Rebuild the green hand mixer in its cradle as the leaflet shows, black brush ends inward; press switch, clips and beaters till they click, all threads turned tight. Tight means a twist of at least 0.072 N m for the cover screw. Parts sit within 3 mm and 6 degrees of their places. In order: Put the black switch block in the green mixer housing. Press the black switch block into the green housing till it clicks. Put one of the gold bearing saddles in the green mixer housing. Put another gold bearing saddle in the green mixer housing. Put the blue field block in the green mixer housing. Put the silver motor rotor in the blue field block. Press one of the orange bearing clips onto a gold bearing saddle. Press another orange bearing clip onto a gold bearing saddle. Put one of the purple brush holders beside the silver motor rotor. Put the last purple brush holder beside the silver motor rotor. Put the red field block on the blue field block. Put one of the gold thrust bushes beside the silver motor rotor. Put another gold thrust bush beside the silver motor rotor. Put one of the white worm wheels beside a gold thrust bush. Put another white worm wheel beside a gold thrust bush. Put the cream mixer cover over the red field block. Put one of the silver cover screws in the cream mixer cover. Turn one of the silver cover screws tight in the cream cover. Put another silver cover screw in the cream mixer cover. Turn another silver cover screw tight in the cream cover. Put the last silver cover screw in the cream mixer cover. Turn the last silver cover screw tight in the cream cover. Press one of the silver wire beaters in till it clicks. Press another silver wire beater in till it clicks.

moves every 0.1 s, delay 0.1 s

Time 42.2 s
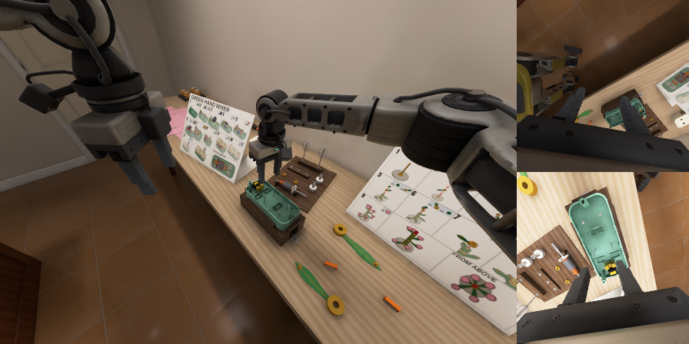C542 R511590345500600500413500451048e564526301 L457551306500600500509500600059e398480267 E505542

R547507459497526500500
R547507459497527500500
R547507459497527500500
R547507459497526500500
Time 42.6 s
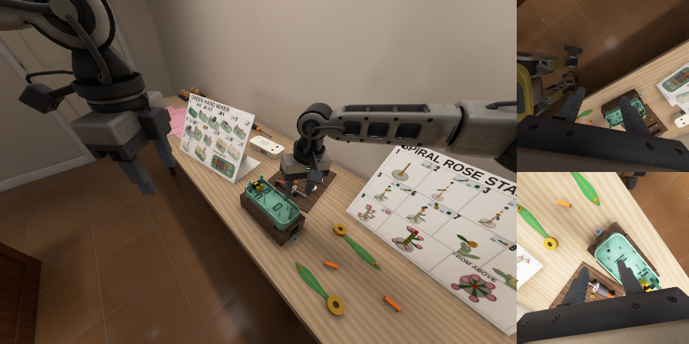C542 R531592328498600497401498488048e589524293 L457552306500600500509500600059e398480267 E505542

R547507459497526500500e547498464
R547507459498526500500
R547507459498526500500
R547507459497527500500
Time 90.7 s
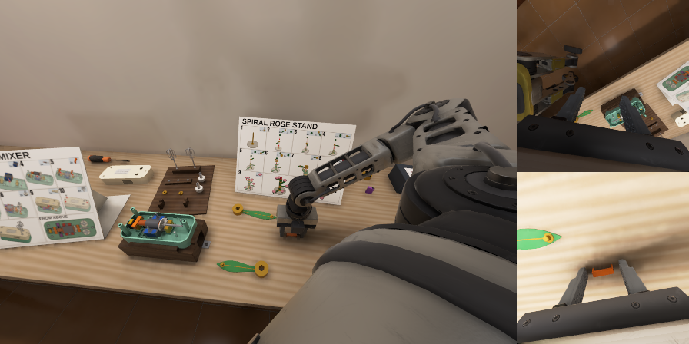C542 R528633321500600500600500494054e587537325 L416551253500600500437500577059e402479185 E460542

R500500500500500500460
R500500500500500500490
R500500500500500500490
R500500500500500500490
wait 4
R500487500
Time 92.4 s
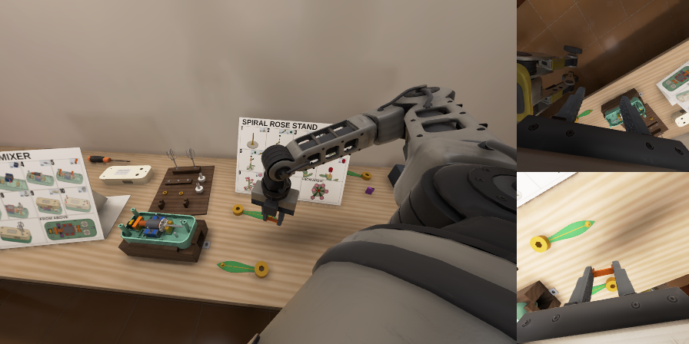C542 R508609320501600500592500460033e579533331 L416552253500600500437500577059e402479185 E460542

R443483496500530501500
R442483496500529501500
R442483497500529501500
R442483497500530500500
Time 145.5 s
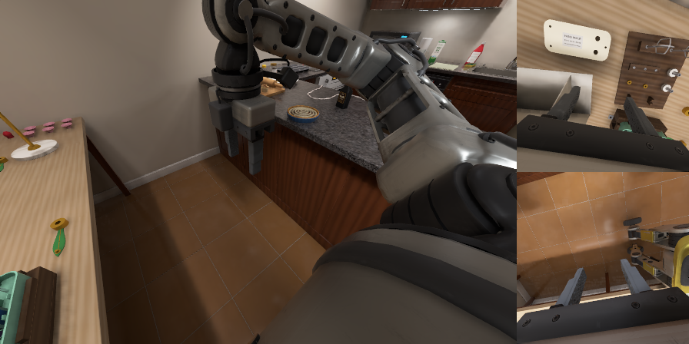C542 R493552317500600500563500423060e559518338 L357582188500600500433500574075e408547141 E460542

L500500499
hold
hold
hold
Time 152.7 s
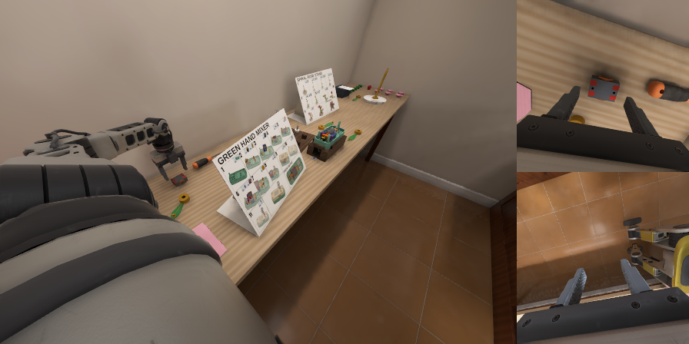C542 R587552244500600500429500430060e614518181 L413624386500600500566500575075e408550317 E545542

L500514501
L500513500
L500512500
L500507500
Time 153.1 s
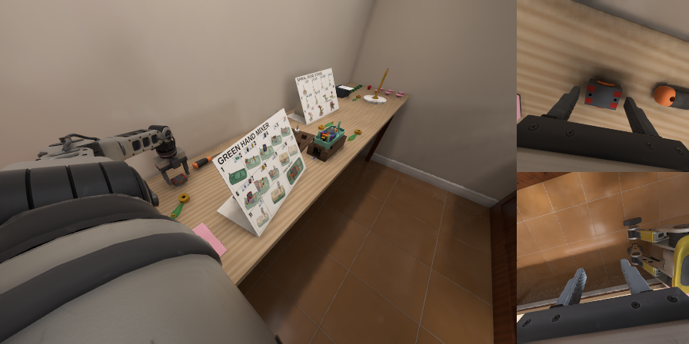C542 R587552244500600500429500430060e614518181 L413631386500600500566500575075e410553318 E545542

hold
hold
hold
L500500500500501500460
L500500500500501500460
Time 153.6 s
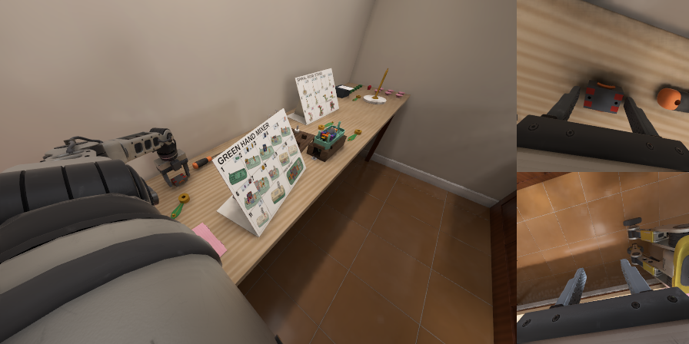C542 R587552244500600500429500430060e614518181 L413633386500600500566500575075e411554318 E545542

L500500500500500500460
L500500500500500500490
L500500500500500500490
L500500500500500500490
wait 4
L500487500
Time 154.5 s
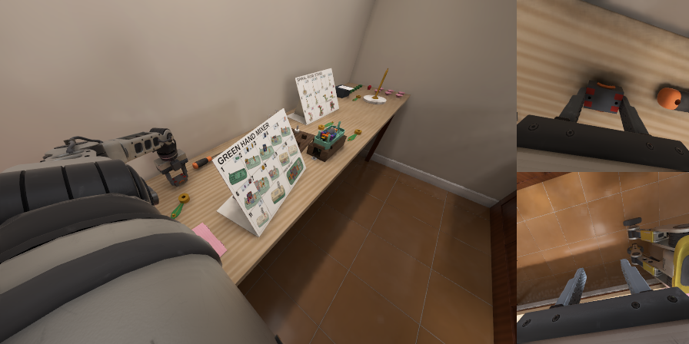C542 R587552244500600500429500430060e614518181 L413633386500600500567500575055e411554318 E545542

L500473500
L500459500
L501452499
L504446499500499499500
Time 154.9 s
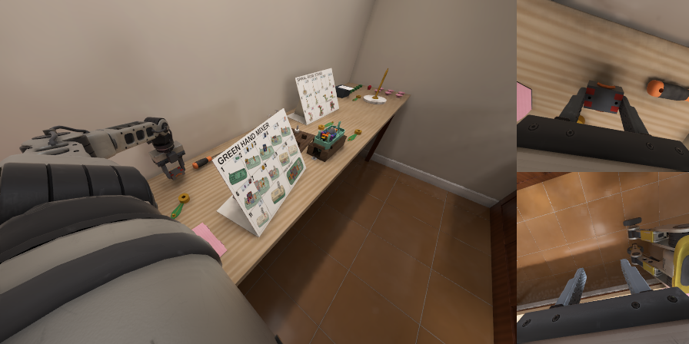C542 R587551244500600500429500430060e614518181 L413620386500600500567500575055e407548317 E545542

L508444497500497500500
L518447491499493500500
L528452485499489500500
L536459481500487500500
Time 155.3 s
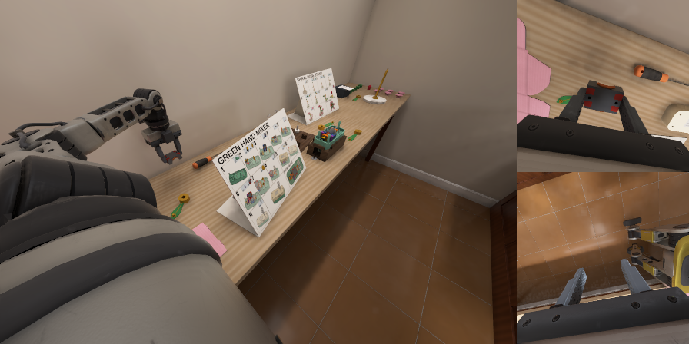C542 R587551244500600500429500430060e614518181 L419597383500600500561500579055e404545313 E545542

L542465478500485500500
L545467477500484499500
L545467477500484499500
L545467476500484499500
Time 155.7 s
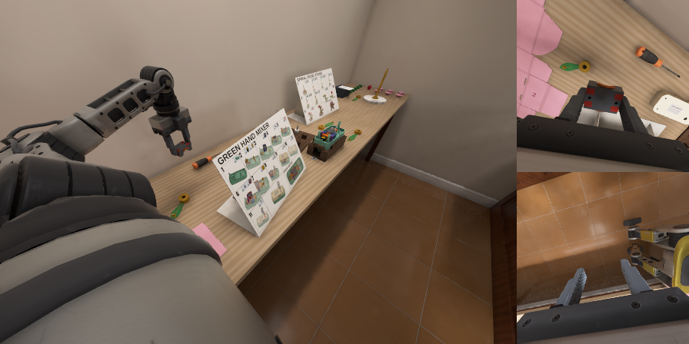C542 R587551244500600500429500430060e614518181 L436582374500600500542500591055e403546312 E545542

L545468476499484499500
L545467477499484499500
L545467477500484500500
L545468477500484500500
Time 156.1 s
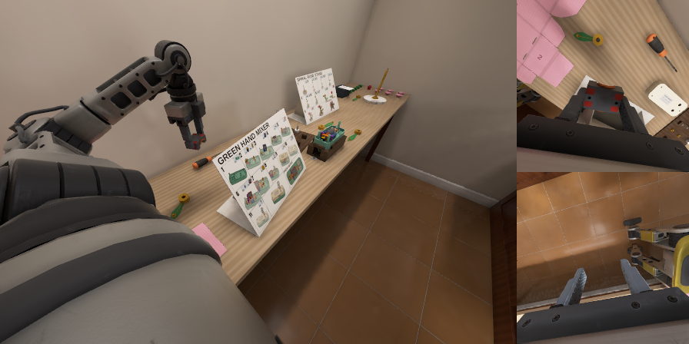C542 R587551244500600500429500430060e614518181 L455568363500600500520500598055e406542317 E545542

L543469478499485499500
L535474482499487499500
L526481486500490499500
L514490492
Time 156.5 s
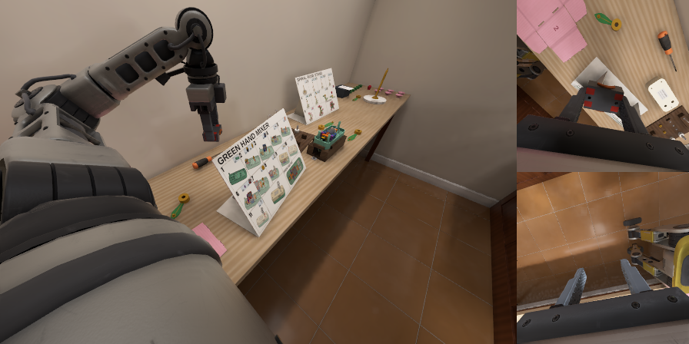C542 R587552244500600500429500430060e614518181 L471556355499600500500500600055e412531324 E545542

L505496498
hold
hold
hold
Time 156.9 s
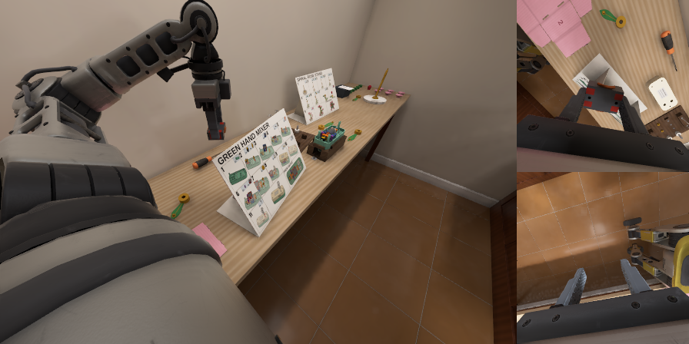C542 R587552244500600500429500430060e614518181 L473555354500600500497500600055e413528326 E545542

hold
B502500500
B507500500
B515500500
B523500501
B531500501
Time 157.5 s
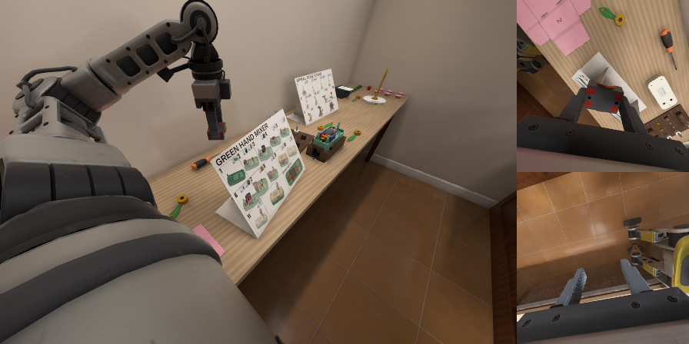C542 R587551244500600500429500430060e614518181 L473555354500600500497500600055e413528326 E545542

B538500501
B545500501
B551500501
B556500501
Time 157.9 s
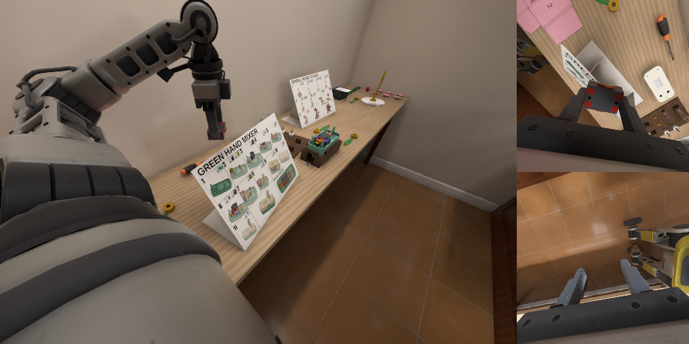C542 R587551244500600500429500430060e614518181 L473555354500600500497500600055e413528326 E545542

B560500501
B564500501
B567500501
B570500502
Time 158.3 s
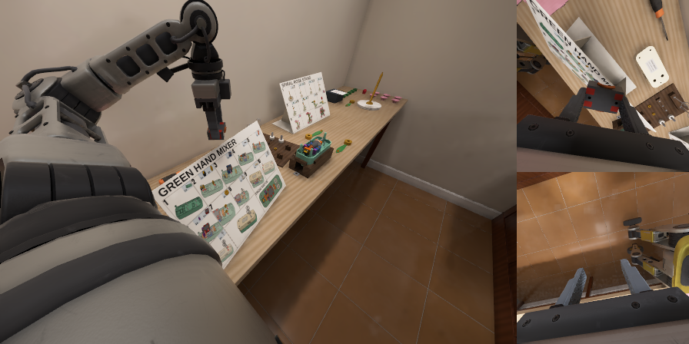C542 R587551244500600500429500430060e614518181 L473555354500600500497500600055e413528326 E545542

B571500502
B572500502
B571500501
B570500501
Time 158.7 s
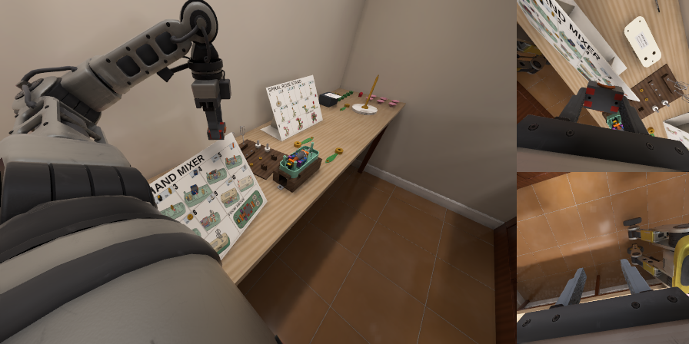C542 R587551244500600500429500430060e614518181 L473555354500600500497500600055e413528326 E545542

B568500501
B565501502
B561501502
B556500501
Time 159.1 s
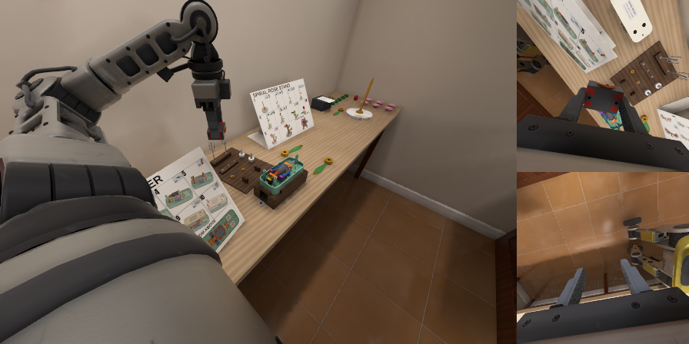C542 R587552244500600500429500430060e614518181 L473555354500600500497500600055e413528326 E545542

B551500501
B545500501
B539500501
B532500501
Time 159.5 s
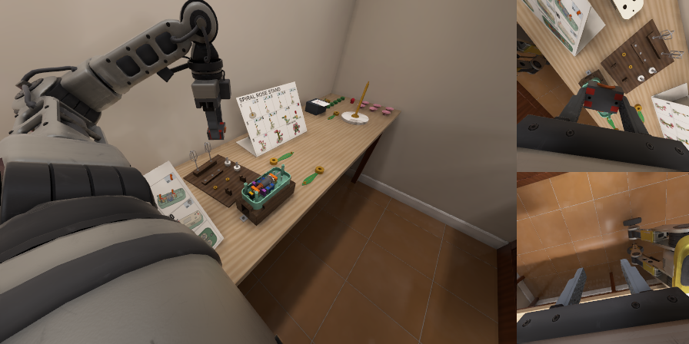C542 R587552244500600500429500430060e614518181 L473555354500600500497500600055e413528326 E545542

B525500500
B517500500
B509500500
hold
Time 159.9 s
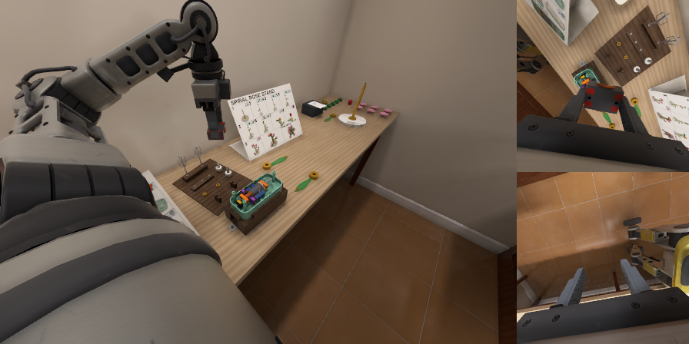C542 R587552244500600500429500430060e614518181 L473555354500600500497500600055e413528326 E545542

hold
hold
hold
hold
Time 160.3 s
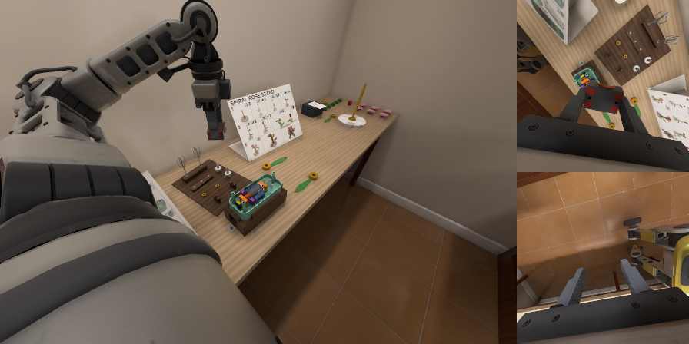C542 R587551244500600500429500430060e614518181 L473555354500600500497500600055e413528326 E545542

L508511498500493500500
L517523496500484500500
L526535494500477500500
L532542493500472500500
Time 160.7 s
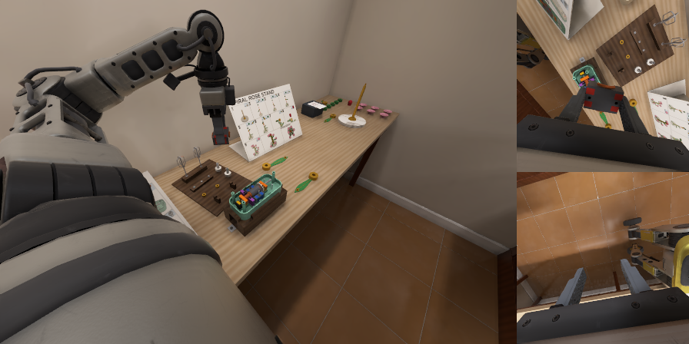C542 R587551244500600500429500430060e614518181 L477560353500600500486500599055e414527326 E545542

L534545492500469500500
L533546492500469499500
L529548493500473499500
L524548494500479500500e530481515
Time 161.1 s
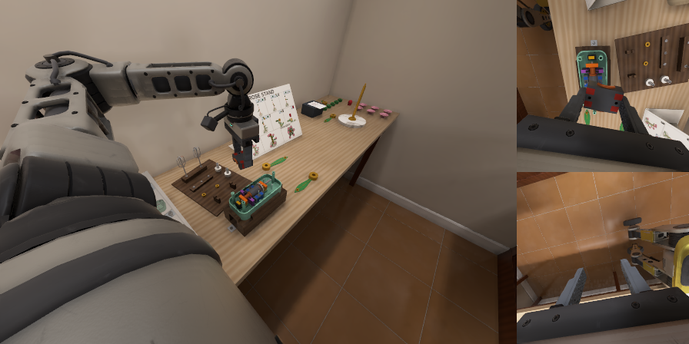C542 R587552244500600500429500430060e614518181 L491579350500600500446500584055e421521332 E545542

L514541497501488500500e524485511
L504531500501495499500e514490505
L500517500500499499500
hold
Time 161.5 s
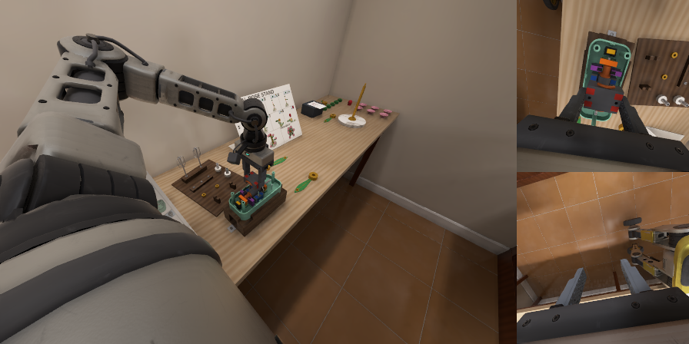C542 R587552244500600500429500430060e614518181 L497597348500600500430500571055e431515336 E545542

L500499500
hold
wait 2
L500503499
L501508499
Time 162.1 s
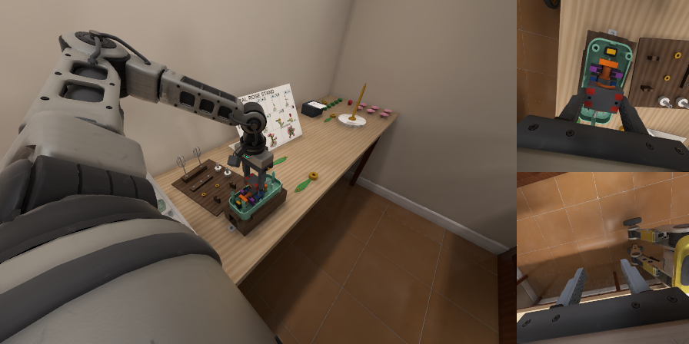C542 R587551244500600500429500430060e614518181 L497598348500600500430500571055e432514336 E545542

L501509499
L500508500e506496502
L500510500e507494502
L500511500e510497503
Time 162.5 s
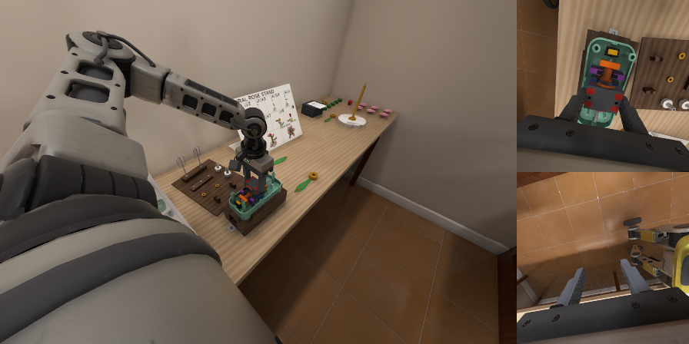C542 R587551244500600500429500430060e614518181 L497602348500600500430500571055e434514337 E545542

L500511500e507496502
L500508500e508497502
L500504500e504498501
hold
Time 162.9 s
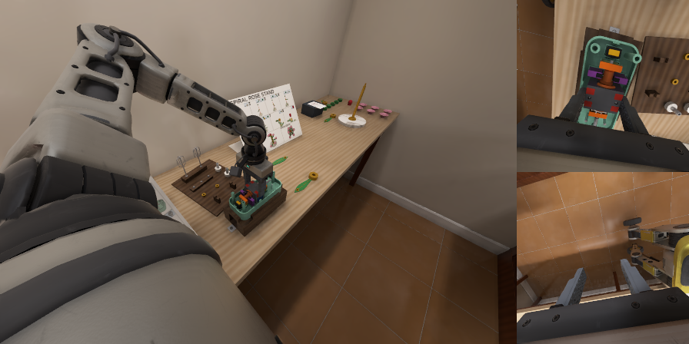C542 R587552244500600500429500430060e614518181 L497606348500600500430500571055e438512338 E545542

hold
L500500500
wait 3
L500500500500500500510
L500500500500500500508
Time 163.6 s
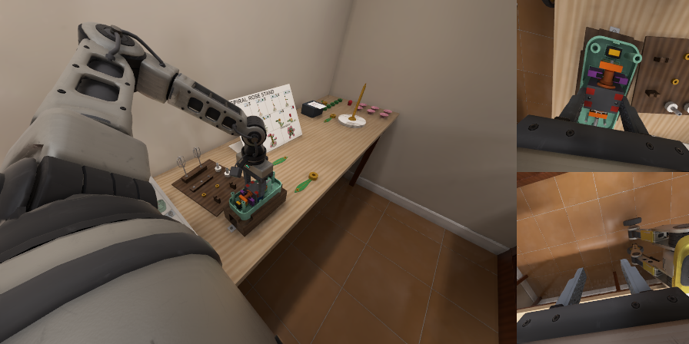C542 R587552244500600500429500430060e614518181 L497606348500600500430500571055e438512338 E545542

hold
L500490500
L499477500500501500500
L497466498500503500500
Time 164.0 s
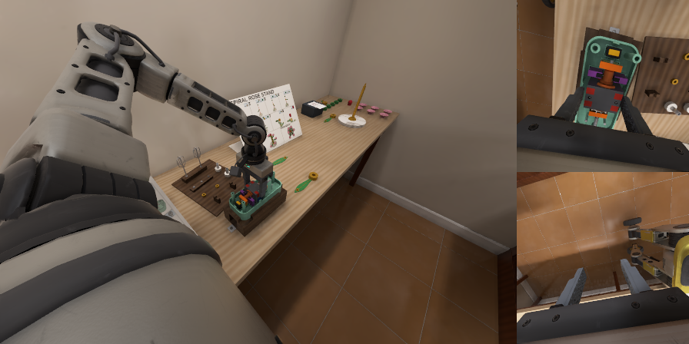C542 R587552244500600500429500430060e614518181 L497605348500600500430500571063e437511338 E545542

L494461496500507500471
L483475491500520500500
L470496485500535501500
L466509481500542501500
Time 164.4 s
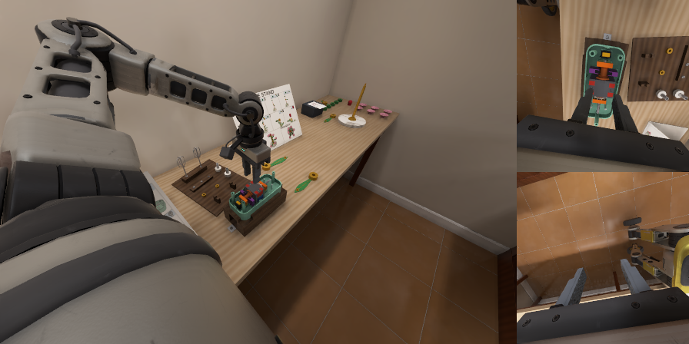C542 R587552244500600500429500430060e614518181 L494591346500600500441500581034e427512333 E545542

L468511481500543500500e459576472
L469512485500542500500
L465513492500542501500
L468512501500541501500
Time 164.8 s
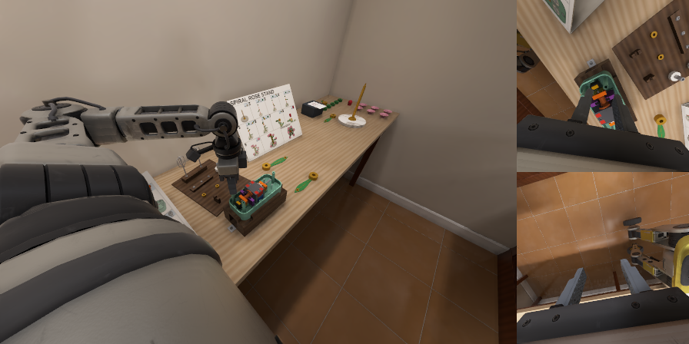C542 R587552244500600500429500430060e614518181 L480595339501600500500500600034e409541321 E545542

L472511512500538501500
L474511522500539501500
L473511528500543501500
L471512530500545500500
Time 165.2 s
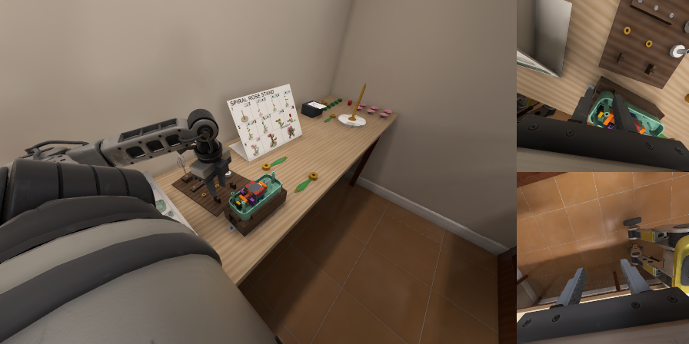C542 R587552244500600500429500430060e614518181 L468600343500600500556500583034e404553309 E545542

L471512530500546500500
L471513529501547500500
L471513530501547500500
L474520526501542500500
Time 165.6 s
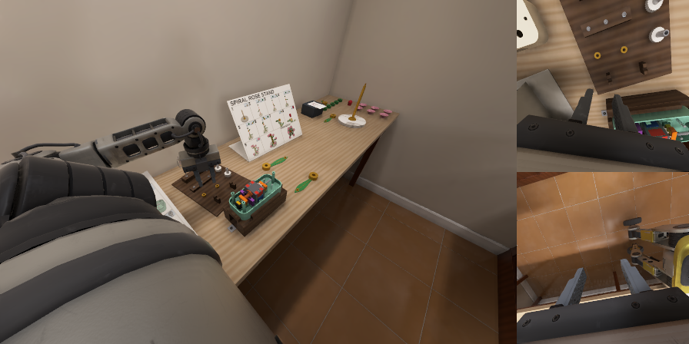C542 R587552244500600500429500430060e614518181 L455605356501600500595500530034e402552307 E545542

L480533521501533501500
L487541513500521501500
L494537506500510500500
L499525501
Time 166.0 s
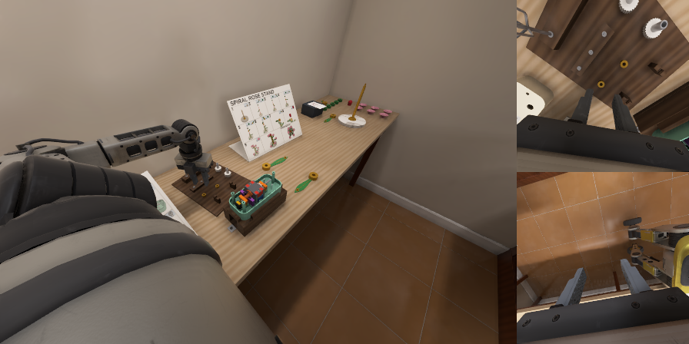C542 R587552244500600500429500430060e614518181 L446618365500600499598500482034e403550309 E545542

L500511500501500500500
hold
hold
L500509499
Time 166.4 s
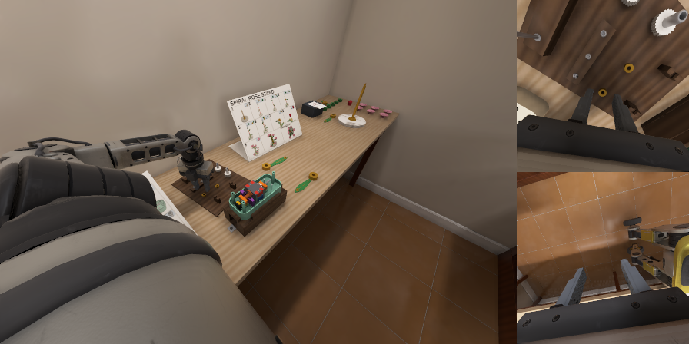C542 R587552244500600500429500430060e614518181 L446625365500600500598500479034e403550310 E545542

L500518499
L500519499
L500514500
L500508500
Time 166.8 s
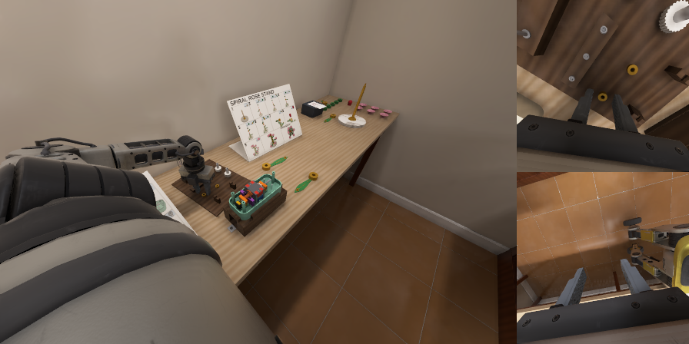C542 R587552244500600500429500430060e614518181 L446630365500600500598500480034e404551311 E545542

hold
hold
L500500500500500500466
hold
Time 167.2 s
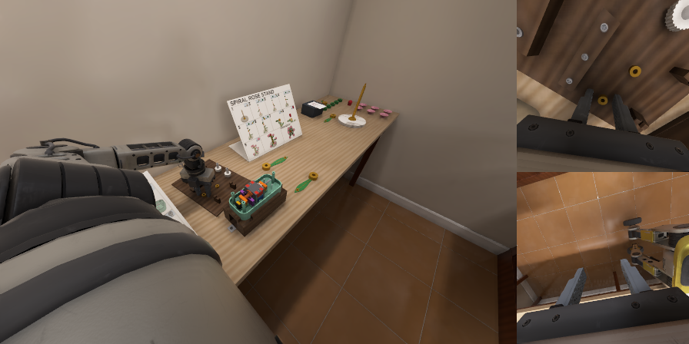C542 R587552244500600500429500430060e614518181 L446632365500600500598500480034e405551312 E545542

hold
hold
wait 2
L501486500
L501471500
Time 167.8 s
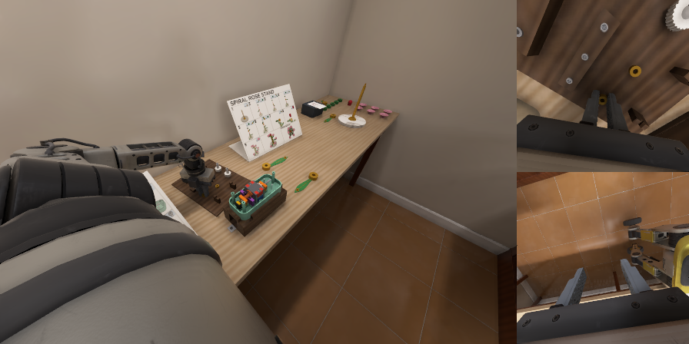C542 R587552244500600500429500430060e614518181 L446632365500600500598500480014e405551312 E545542

L500457499
L501449499
L507446493499497500500
L515448485499493500500
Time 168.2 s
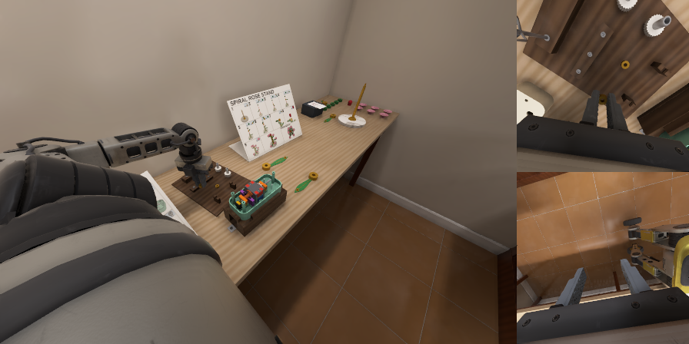C542 R587552244500600500429500430060e614518181 L446615365500600500598500480014e402549308 E545542

L527461472500489500500
L538476462500485500500
L545486459499481500500
L549490464499480500500
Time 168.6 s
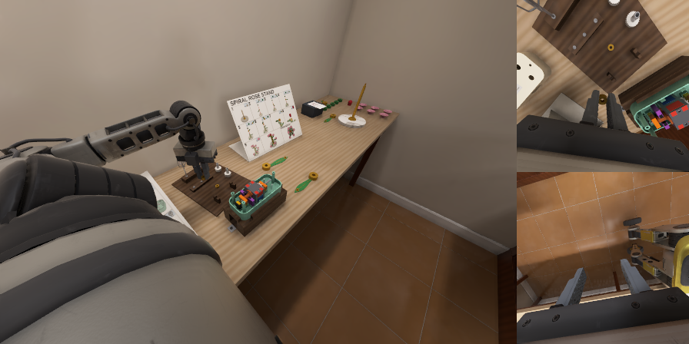C542 R587552244500600500429500430060e614518181 L457598354500600501600500495014e401550307 E545542

L554490478499478500500
L558489494499477499500
L553490512500479499500
L544491526500481500500
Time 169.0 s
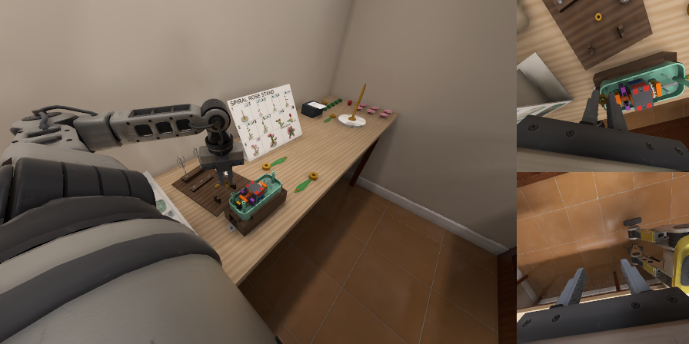C542 R587552244500600500429500430060e614518181 L479594344500600500597500526014e410536323 E545542

L542491535500481500500
L544491541500481499500
L539503536501485499500
L527523524501490499500e542490512
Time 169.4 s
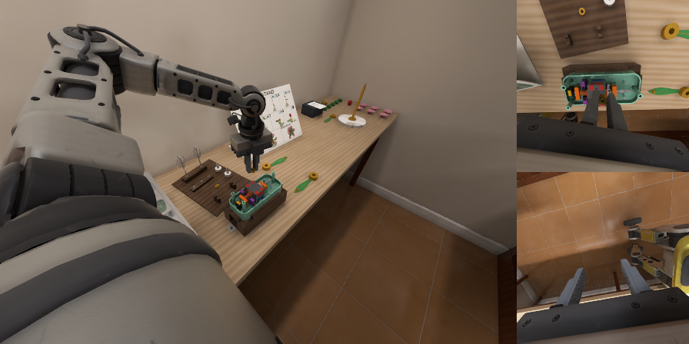C542 R587552244500600500429500430060e614518181 L498590357499600499586501551014e434511336 E545542

L513534513501495499500e532496508
L504532506e523499505
L500521502e513500503
L499509501
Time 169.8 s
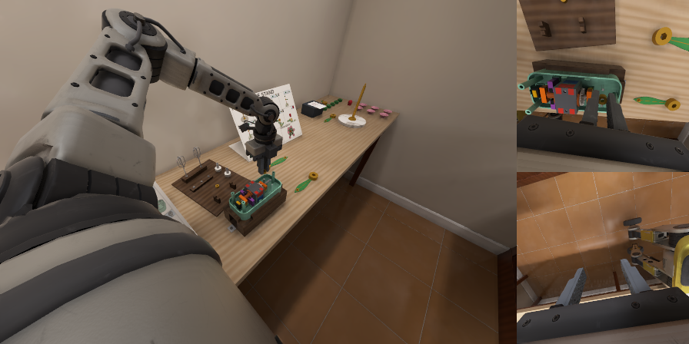C542 R587552244500600500429500430060e614518181 L505601364500600500581500559014e449508340 E545542

hold
hold
L500501500
L500505500
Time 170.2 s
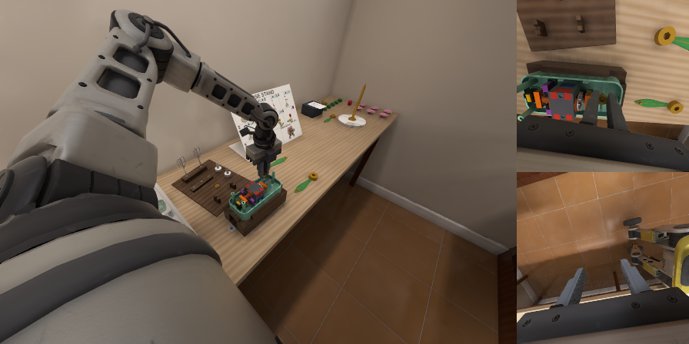C542 R587552244500600500429500430060e614518181 L505604364500600500581500559014e450508341 E545542

L500509500
L500510501
L501510501e508500501
L501512500e512498501
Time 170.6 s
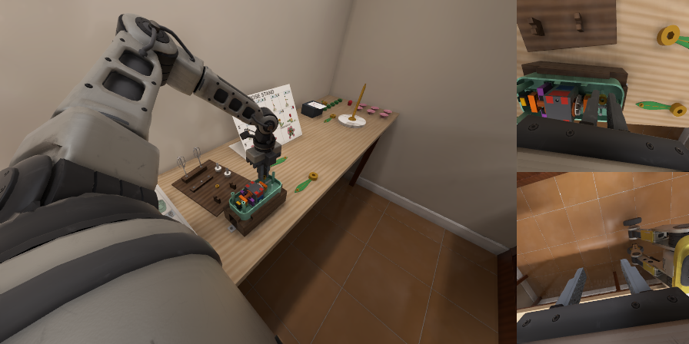C542 R587552244500600500429500430060e614518181 L505608364500600500581500559014e451510341 E545542

L500514500e511502502
L499515500e507505502
L500512500
L500506500
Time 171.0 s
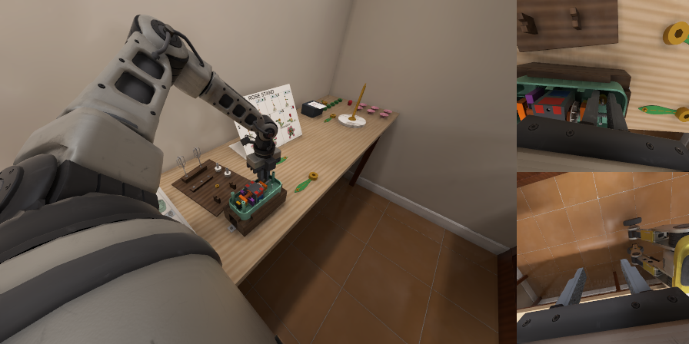C542 R587552244500600500429500430060e614518181 L505613364500600500581500559014e456510342 E545542

hold
hold
L500500500
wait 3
L500501500500500500510
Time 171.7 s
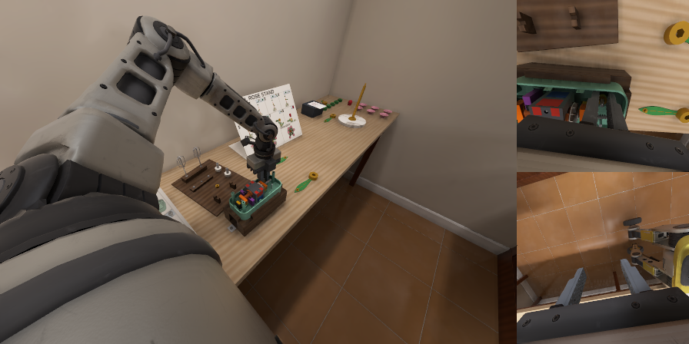C542 R587551244500600500429500430060e614518181 L505614364500600500581500559014e456510342 E545542

L500501500500500500506
hold
hold
L499500500
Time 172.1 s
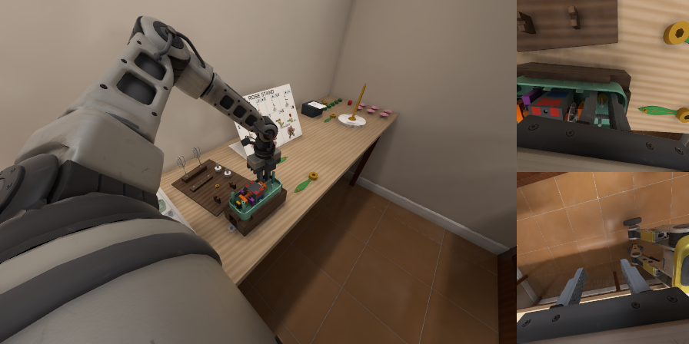C542 R587551244500600500429500430060e614518181 L506613364500600500581500559020e456510342 E545542

L499490500
L500478500
L501467500
L500463499500499500500
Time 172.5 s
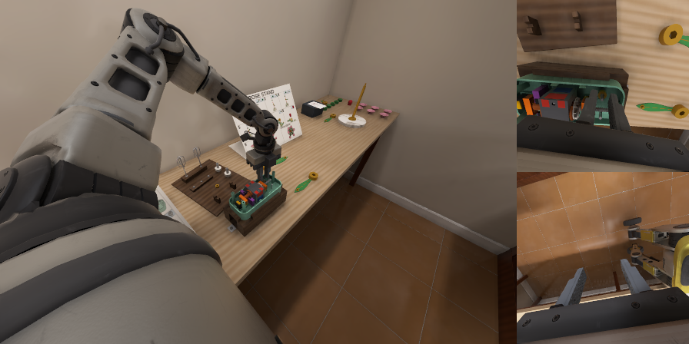C542 R587551244500600500429500430060e614518181 L505607364500600500581500559020e454508341 E545542

L494463501500498500500
L485467504500496500514
L470487508500491500500
L455511511499486500500
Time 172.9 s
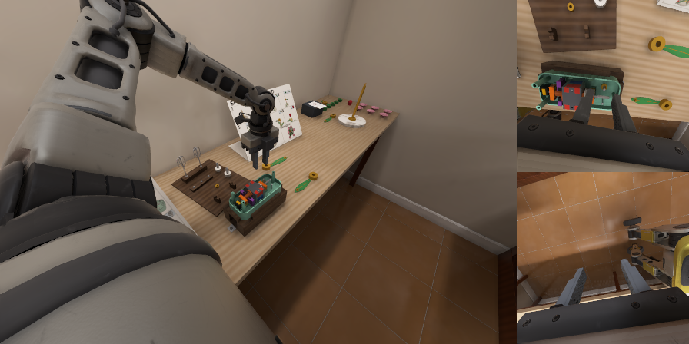C542 R587551244500600500429500430060e614518181 L501592365501600501578499563034e446502338 E545542

L447526513499484500500
L445529514500484501500
L446528513500485501500
L447527513500485500500
